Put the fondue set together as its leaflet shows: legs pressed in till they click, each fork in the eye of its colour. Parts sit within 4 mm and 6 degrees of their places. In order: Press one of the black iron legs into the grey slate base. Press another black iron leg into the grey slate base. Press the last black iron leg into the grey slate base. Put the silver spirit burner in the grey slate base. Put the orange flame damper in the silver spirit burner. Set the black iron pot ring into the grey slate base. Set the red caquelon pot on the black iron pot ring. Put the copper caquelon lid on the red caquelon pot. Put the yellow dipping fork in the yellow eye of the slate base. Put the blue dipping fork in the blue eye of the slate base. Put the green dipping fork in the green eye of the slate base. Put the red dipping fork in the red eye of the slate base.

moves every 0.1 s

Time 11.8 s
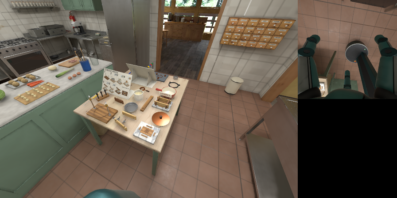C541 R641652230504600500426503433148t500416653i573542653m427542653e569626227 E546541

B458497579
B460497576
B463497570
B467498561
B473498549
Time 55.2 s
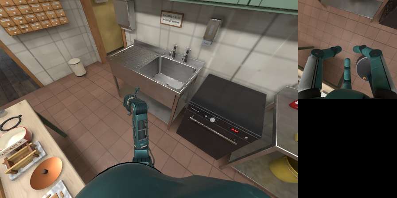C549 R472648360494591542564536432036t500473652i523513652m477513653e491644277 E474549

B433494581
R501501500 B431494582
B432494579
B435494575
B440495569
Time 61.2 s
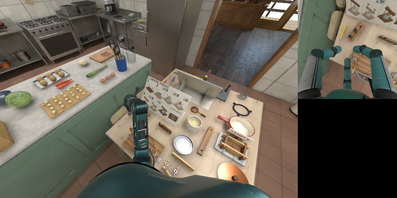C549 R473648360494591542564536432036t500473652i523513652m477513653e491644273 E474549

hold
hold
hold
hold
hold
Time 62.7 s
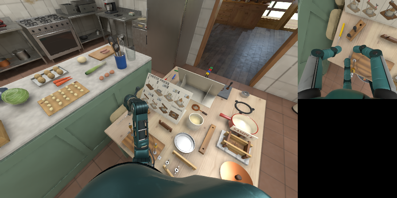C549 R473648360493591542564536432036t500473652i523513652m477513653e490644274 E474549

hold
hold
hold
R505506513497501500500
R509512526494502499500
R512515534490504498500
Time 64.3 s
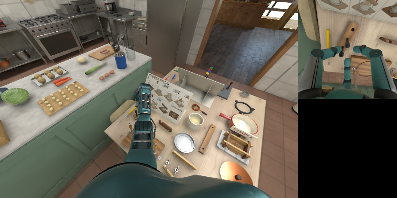C549 R483675386500600499551500414036t500473652i523513652m477513653e492621306 E474549

R499507500
hold
R500501500
hold
hold
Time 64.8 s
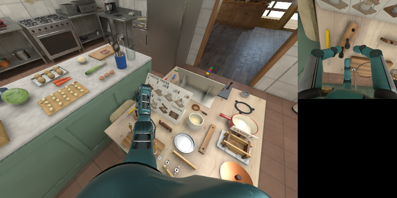C549 R483676386500600500552500414036t500473652i523513652m477513653e492622306 E474549

R500500500
hold
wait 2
R500510500
R500520500
R500523499
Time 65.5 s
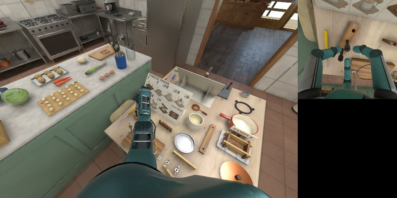C549 R483681387500600500551500414036t500473652i523513652m477513653e492622306 E474549

R500519500501500500500
R500517500
R500515500
R500509500
hold
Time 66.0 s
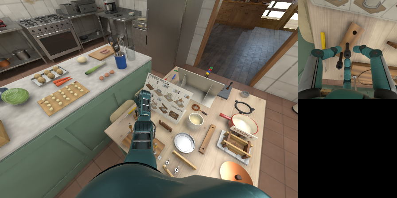C549 R483688387500600500552500414036t500473652i523513652m477513653e492621306 E474549

hold
Rt500502500i498499500m503498500
Rt500504500i496498500m505497500
Rt500504500
Rt500504500i496498500m505497500
Rt500504500i496498500m505497500
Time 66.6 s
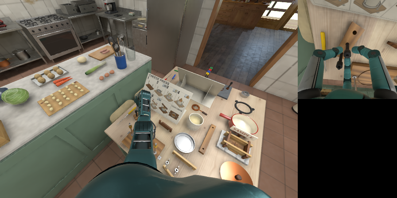C549 R483688386500600500552500414026t500478652i519511652m482510653e492622306 E474549

Rt500504500i496498500m505497500
Rt500504500i496498500m505497500
Rt500504500i496498500m505497500
Rt500502500i499500500m501499499
Rt500505497i493496496m508496495
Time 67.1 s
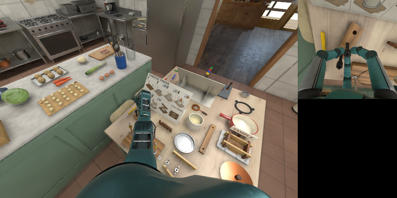C549 R483688387500600500552500414017t500482653i515509653m487508653e492622306 E474549

Rt500510495i486492492m515492491
Rt500514492i481489488m520489487
Rt500514493m519489488
Ri482490489
Rm518490489
hold
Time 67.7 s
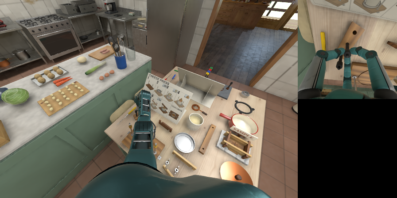C549 R483688386500600500551500414014t500484651i514508652m488507652e492622306 E474549

hold
R500490500
R500480500
R499470500501500500500
R498463499503500500500
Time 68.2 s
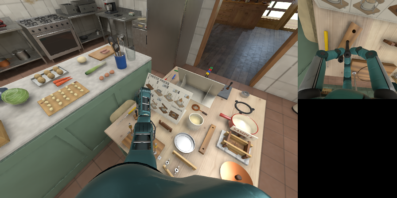C549 R483681386500600501551501414014t500484651i514508652m488507652e492623305 E474549

R493458499509499501500
R489457498515498502500
R485458497518498502500
R483460497518498503500
R481461497518498503500
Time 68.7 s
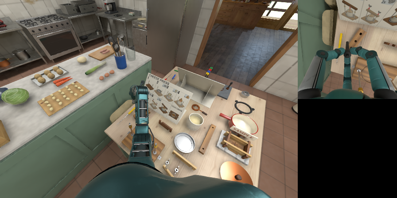C549 R476657386496595530554528420014t500484651i514508652m488507652e490632295 E474549

R481462498517498503500
R483465498512498502500
R485470499507499501500
R492482500503500501500
R497494500
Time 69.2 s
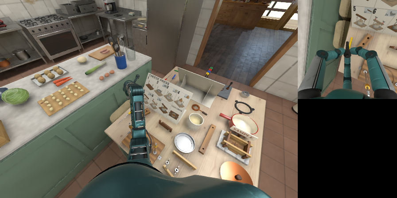C549 R469643386493589545554541427014t500484651i514508652m488507652e488634292 E474549

R500500500500500500500
hold
hold
B496500499
B489500497
B481500494
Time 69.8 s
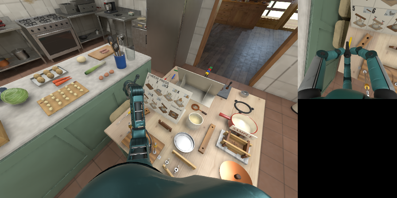C549 R469643386493589545554541427014t500484651i514508652m488507652e488634291 E474549

B473500492
B465500490
B457500488
B451501486
B446501484
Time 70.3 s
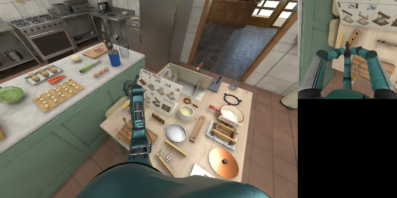C549 R469643386493589545554541427014t500484651i514508652m488507652e488634291 E474549

B440501483
B435501482
B432501480
R501498498 B429501479
B428501478
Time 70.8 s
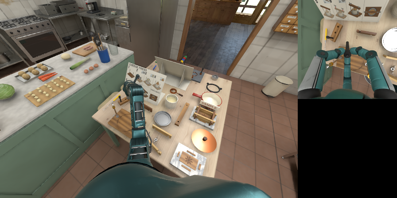C549 R469643386493589545554541427014t500484651i514508652m488507652e487634292 E474549

B427502477
B427502477
B428501479
B429501481
B432501480
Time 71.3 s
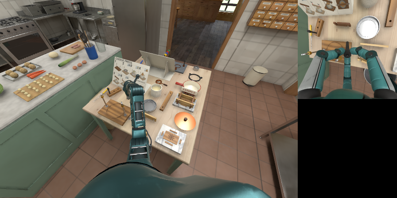C549 R469643386493589545554541427014t500484651i514508652m488507652e487634292 E474549

B436501480
B440501481
B446501483
B452501486
B458501488
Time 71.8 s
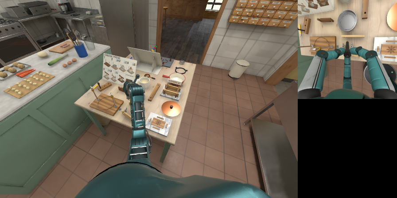C549 R469643386493589545554541427014t500484651i514508652m488507652e487634292 E474549

B465501490
B473501493
B481500496
B489500498
B495500497
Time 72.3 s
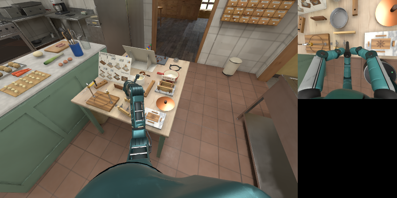C549 R469642386493589545554542427014t500484651i514508652m488507652e487634293 E474549

R498501502 B498500491
B496500480
R501499500 B492501467
B488501457
R504498498 B485501449
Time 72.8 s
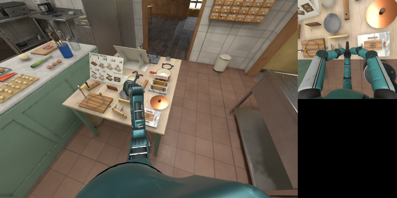C549 R469643386493589545554541427014t500484651i514508652m488507652e490634291 E474549

B483501441
B481501433
R500500500 B480502427
B478502423
B477502421
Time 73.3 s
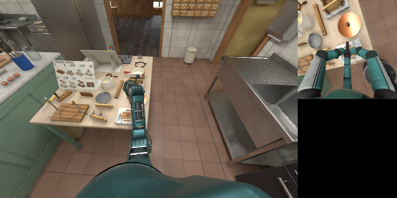C549 R469643386493589545554541427014t500484651i514508652m488507652e488634292 E474549

Ri482488489m517491490 B477502421
Ri482488489m517491490 B478502421
Ri483488489m517491490 B478502422
B479502427
B481502433
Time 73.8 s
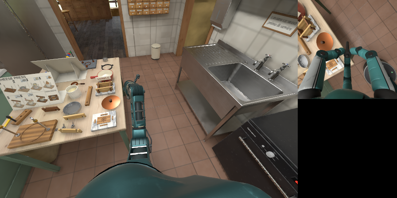C549 R469643386493589545554541427014t500484651i514508652m488507652e490634291 E474549

Ri483488489m517491490 B484502440
Ri483488489m517491490 B486501448
Ri483488489m517491490 B488501458
R498500500i483488489m517491490 B491501467
Ri483488489m517491490 B494501477
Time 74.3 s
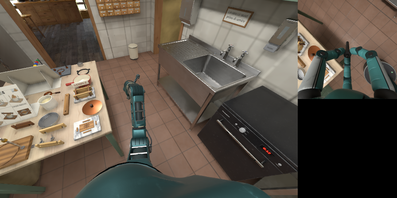C549 R469643386493589545554541427014t500484651i514508652m488507652e488634292 E474549

R498500500i483488489m517491490 B498501488
R498500500i483488489m517491490 B503501493
Ri483488489m517491490 B511501490
Ri483488489m517491490 B520500481
Ri483488489m517491490 B529500470
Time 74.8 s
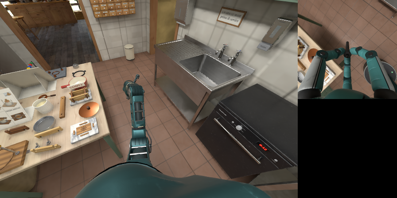C549 R469642387493589545554542427014t500484651i514508652m488507652e487634293 E474549

Ri483488489m517491490 B538499461
R501502503i483488489m517491490 B546498454
Ri483488489m517491490 B552498448
Ri483488489m517491490 B558497445
Ri483488489m517491490 B564496440
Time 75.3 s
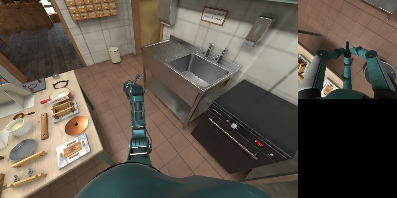C549 R469643386493589545554541427014t500484651i514508652m488507652e488634295 E474549

R501500501i483488489m517491490 B568495437
Ri483488489m517491490 B570495436
Ri483488489m517491490 B572495436
Ri483488489m517491490 B572494437
R501499500i483488489m517491490 B571494438
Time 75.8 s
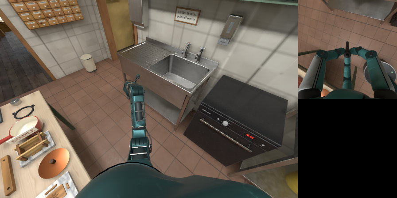C549 R469643386493589545554541427014t500484651i514508652m488507652e488634292 E474549

Ri483488489m517491490 B569495443
Ri483488489m517491490 B566495447
Ri483488489m517491490 B561496450
Ri483488489m517491490 B555496456
Ri483488489m517491490 B549497461
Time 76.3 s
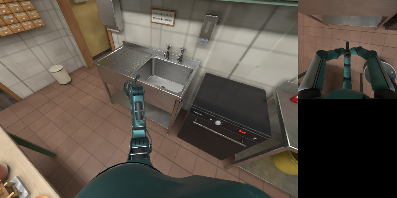C549 R469643386493589545554541427014t500484651i514508652m488507652e488634291 E474549

R500498498i483488489m517491490 B542497467
Ri483488489m517491490 B534498475
Ri483488489m517491490 B525498483
R499499497i483488489m517491490 B515499490
R500498497i483488489m517491490 B506499496
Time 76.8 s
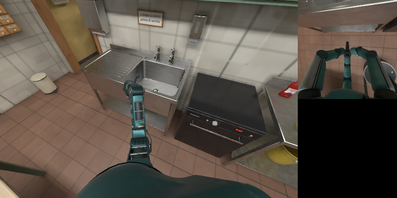C549 R469643386493589544554541427014t500484651i514508652m488507652e488634291 E474549

R501497497501500500500i483488489m517491490 B503499501
R501497497i483488489m517491490 B505499504
Ri483488489m517491490 B511499510
Ri483488489m517491490 B516499516
Ri483488489m517491490 B521499523
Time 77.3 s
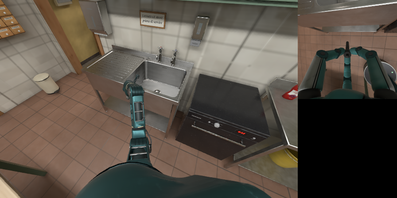C549 R468642386493589545554542427014t500484651i514508652m488507652e487634293 E474549

R498502502i483488489m517491490 B526500530
Ri483488489m517491490 B530500537
Ri483488489m517491490 B534501542
R499500500i483488489m517491490 B539501546
R498500501i483488489m517491490 B543502551
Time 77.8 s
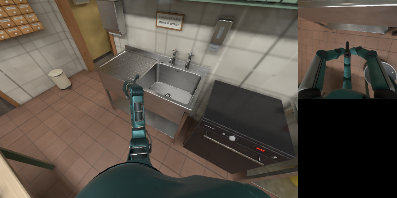C549 R468643386493589545554542427014t500484651i514508652m488507652e487634292 E474549

Ri483488489m517491490 B547502555
Ri483488488m517491490 B551503558
Ri483488488m517491490 B555504560
Ri483488489m517491490 B558504563
Ri483488489m517491490 B561505564
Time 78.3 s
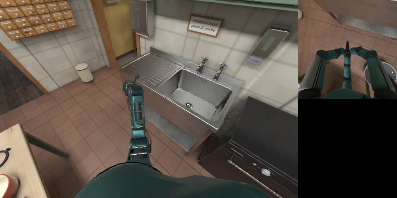C549 R468643386493589545554542427014t500484651i514508651m488507652e487634292 E474549

R499500500i483488489m517491490 B564505566
Ri483488489m517491490 B567506567
Ri483488489m517491490 B569506568
Ri483488489m517491490 B571506569
Ri483488489m517491490 B573506569
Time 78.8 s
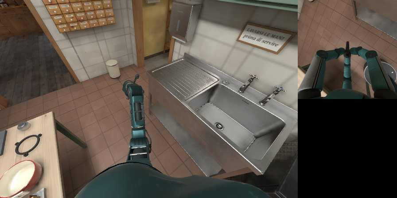C549 R468643386493589545554541427014t500484651i514508651m488507652e487634291 E474549

Ri483488489m517491490 B575506571
Ri483488489m517491490 B575506571
Ri483488489m517491490 B577507572
Ri483488489m517491490 B577507572
R498499499i483488489m517491490 B577506571
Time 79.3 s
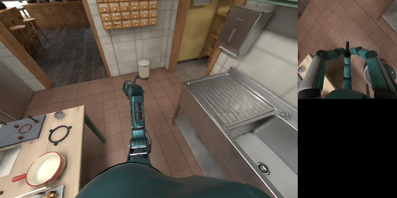C549 R468643386493589545554541427014t500484651i514508651m488507652e487634291 E474549

Ri483488489m517491490 B577506571
Ri483488489m517491490 B577506572
Ri483488489m517491490 B577507573
Ri483488489m517491490 B576506572
Ri483488489m517491490 B575506570
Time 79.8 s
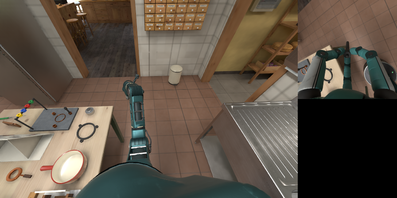C549 R468643386493589545554541427014t500484651i514508651m488507652e487634291 E474549

Ri483488489m517491490 B573506567
Ri483488489m517491490 B571505566
Ri483488489m517491490 B569505563
Ri483488489m517491490 B567505561
Ri483488489m517491490 B565504559
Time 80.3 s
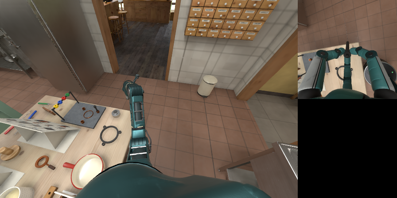C549 R468643386493589545554541427014t500484651i514508651m488507652e484634294 E474549

Ri483488489m517491490 B562504555
Ri483488489m517491490 B559503553
Ri483488489m517491490 B556503549
R501499498i483488489m517491490 B552502545
Ri483488489m517491490 B549502543
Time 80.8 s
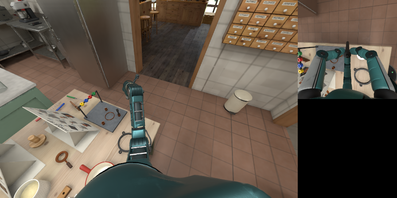C549 R468643386493589545554541427014t500484651i514508651m488507652e487634291 E474549

Ri483488489m517491490 B545502540
R500499499i483488489m517491490 B541501537
Ri483488489 B537501531
Ri483488489 B533501528
R501498499i483488489 B528501524
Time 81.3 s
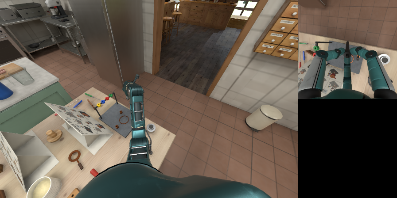C549 R468643386493589545554541427014t500484651i514508651m488507652e487634291 E474549

Ri483488489 B523500519
Ri484488489 B519500515
R502499498i484488489 B514500512
Ri484488489 B510500509
Ri484488489
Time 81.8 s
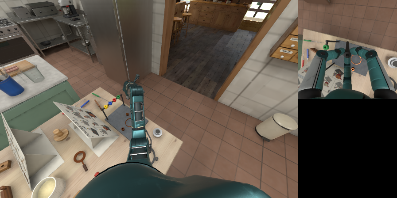C549 R469643386493589545554541427014t500484651i514508651m488507652e488634291 E474549

Ri484487489
Ri484487489
Ri484487489
Ri484487489
Ri484487489
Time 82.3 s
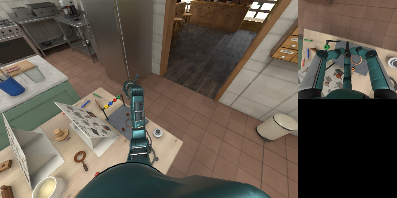C549 R469643386493589545554542427014t500484651i514508651m488507652e487634292 E474549

Ri484487489
Ri484487490
Ri484487490
Ri484487490
Ri483487489
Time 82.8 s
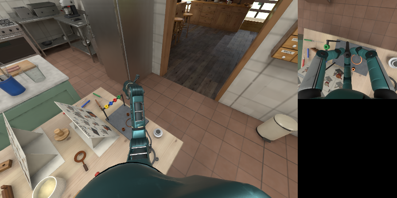C549 R469643386493589545554542427014t500484651i514508652m488507652e487634292 E474549

R498502500499500500500i483487489
R490511498496500499500i483487489
R482520496492499499500t501514493i483487489
R478524496488498498500t501514493i483487489
R478524497484498497500t501514493i483487489
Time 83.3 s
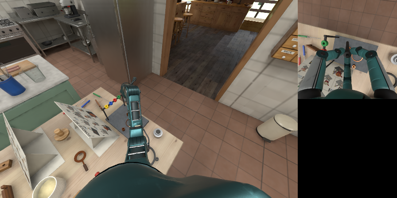C549 R462650385494593535556532424014t500484651i514508652m488507652e484633293 E474549

R479523498483498497500t501514493i483487489
R481525498483498496500t501514493i483487489
R484529498483498496500t501514493i483487489
R487531498484498497500t501514493i483487489
R492532499490498498500t501514493i483487489
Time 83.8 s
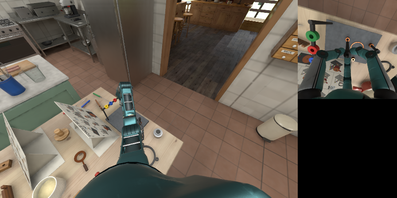C549 R453665383499600504560504420014t500484651i514508652m488507652e478622303 E474549

R496529499496499499500t501514493i484487489
R499524499t501514493i484487489
R500517500t501514493i483487489
R501511500t501514493i484487489
R501506500t501514493i484487489
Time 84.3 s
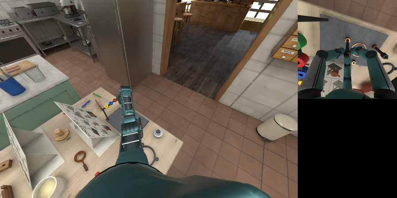C549 R452677383500600500560500420014t500484651i514508652m488507652e478621304 E474549

Rt501514493i484487489m516491491
Rt501514493i484487489
Rt501514493i484487489
Rt501514493i484487489m517491490
Rt501514493i484487489m517491490
Rt501514493i484487489
Rt501514493i484487489
Rt501514493i484487489
R500500500t501514493i484487489
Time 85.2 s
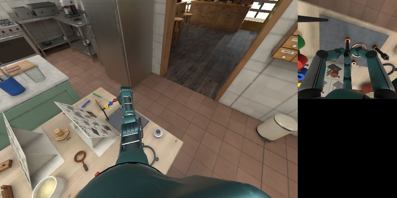C549 R452677383500600500560500420014t500484651i514508651m488507652e478622304 E474549

R500503500t501514493i484487489m517491490
R500505500t501514493i484487489m517491490
R500504500t501514493i484487489m517491490
R500503500t501514493i484487489m517491490
R500504500t501514493i484487489m517491490
